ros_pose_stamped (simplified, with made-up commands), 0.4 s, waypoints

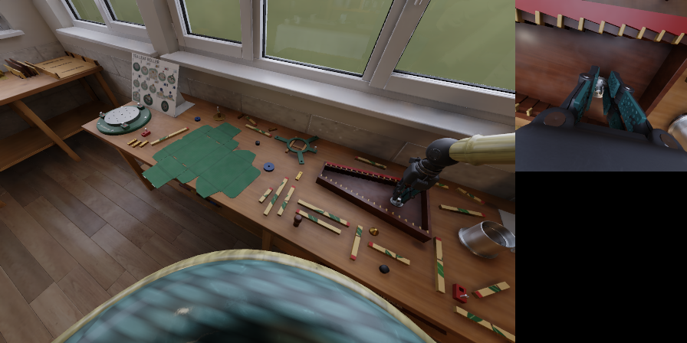R 671 -430 771, -2 0 -100, -24 -97 0, 19. Base. Head 15 49. Camera 125 19 1393, 63 17 -76, 26 -97 0
pose: {position: {x: 0.6709, y: -0.4296, z: 0.7715}, orientation: {x: 0.993, y: -0.120, z: -0.008, w: 0.001}}
gripper: {position: 0.0186}
base: {forward: 0.0000, left: 0.0000, turn_left: 0.000}
head: {pan: 0.261, tilt: 0.859}

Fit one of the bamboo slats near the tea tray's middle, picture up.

pose: {position: {x: 0.6716, y: -0.4295, z: 0.7771}, orientation: {x: 0.993, y: -0.119, z: -0.005, w: 0.002}}
gripper: {position: 0.0262}
base: {forward: 0.0002, left: 0.0000, turn_left: 0.000}
